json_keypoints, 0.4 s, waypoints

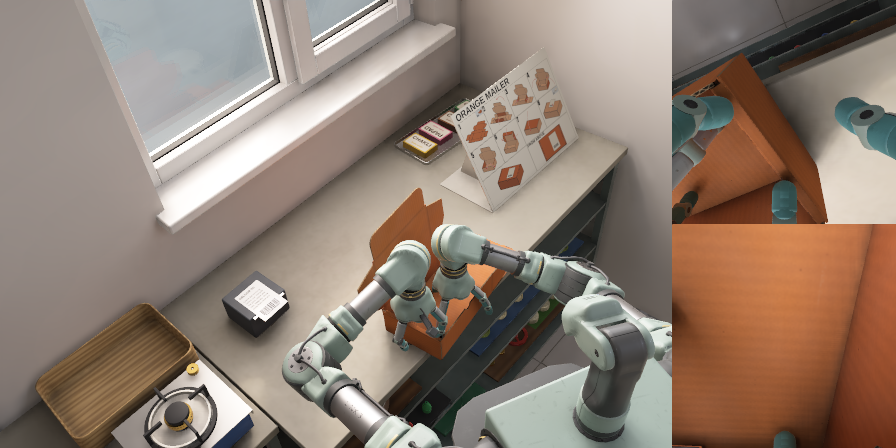R 543 -48 20, -1 0 -100, -100 -8 1, 142, tips 0 -82 147, 71 41 147, -65 38 150. L 480 79 92, 2 -3 -100, -51 86 -3, 71, tips 0 44 147, 38 -21 147, -37 -21 147. Base. Camera -311 405 1291, 70 -17 -70, -35 -93 -13
{"right": {"points": [543.8, -48.3, 139.5, 623.8, -41.4, 19.0, 462.3, -54.8, 20.0], "thumb": [0.0, -82.0, 146.9], "index": [71.2, 40.9, 146.6], "middle": [-64.7, 38.2, 149.5]}, "left": {"points": [478.3, 82.8, 212.1, 457.0, 118.2, 90.6, 503.7, 40.2, 93.7], "thumb": [0.0, 43.9, 146.7], "index": [38.2, -21.4, 146.8], "middle": [-37.2, -21.0, 146.7]}, "base": [0.0, 0.0, 0.000]}

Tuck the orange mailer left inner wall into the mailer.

{"right": {"points": [545.1, -53.2, 139.0, 617.6, -46.2, 17.9, 468.4, -55.3, 20.3], "thumb": [0.0, -74.7, 148.9], "index": [62.2, 35.9, 149.6], "middle": [-61.8, 35.5, 149.9]}, "left": {"points": [478.9, 80.4, 194.5, 452.8, 123.6, 74.4, 504.9, 36.6, 74.6], "thumb": [0.0, 44.2, 146.7], "index": [40.1, -28.7, 147.8], "middle": [-43.8, -29.9, 148.2]}, "base": [0.0, 0.1, 0.000]}
